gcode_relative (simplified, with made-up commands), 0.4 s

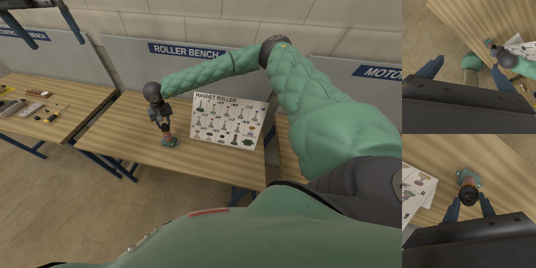R 656 23 182, 1 0 -100, -20 98 0, 43. L 686 237 589, 0 0 -100, 0 -100 0, 110. Base. Head -18 53. Camera 137 -20 740, 57 -19 -80, -31 -95 0

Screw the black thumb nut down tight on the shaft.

T1 G91 G1 X-0.2 Y0.7 Z0.4 A-0.2 B0.2 C41.8 S43.2
